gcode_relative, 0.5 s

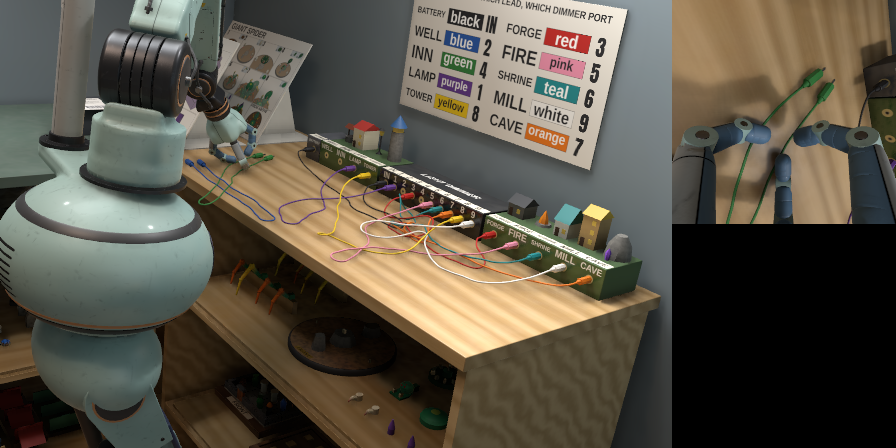R 400 452 14, 55 16 -82, 64 -71 29, 28, tips 0 -24 134, 17 10 133, -20 11 133. Base. Camera -437 -1158 539, 54 77 -34, 84 -54 11

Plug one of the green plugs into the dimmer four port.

G91 G1 X-0.3 Y-0.1 Z18.5 A0.1 B-0.1 C0.0 S27.6
M100 (thumb) 0.0 4.7 -1.2
M100 (middle) 4.7 -1.1 -0.9
